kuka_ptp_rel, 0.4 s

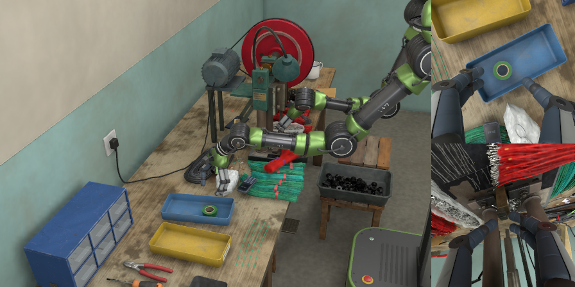R joints -26 12 95 -49 -103 -52, 597 -103 91, 55 -6 -83, 20 98 6, 19, tips 0 -19 146, 12 18 147, -12 18 147. L joints 12 33 65 10 -53 132, 751 392 84, 17 36 -92, 91 -42 0, 65, tips 0 42 145, 12 -40 147, -12 -41 147. Torso joints 592. Camera 216 1625 1085, 32 -79 -52, -94 -34 -6

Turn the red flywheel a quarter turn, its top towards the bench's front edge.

R: PTP_REL {A1 -1.50, A2 -3.29, A3 4.91, A4 -0.53, A5 -2.13, A6 -0.30}
R: GRIP(61.1)
R: SET_thumb({thumb_x 0.0, thumb_y -24.3, thumb_z 0.1})
R: SET_index({index_x 0.0, index_y 24.1, index_z 0.1})
R: SET_middle({middle_x 0.0, middle_y 24.5, middle_z 0.3})
L: PTP_REL {A1 -0.01, A2 -0.04, A3 0.11, A4 -0.01, A5 -0.05, A6 0.01}
L: GRIP(66.0)
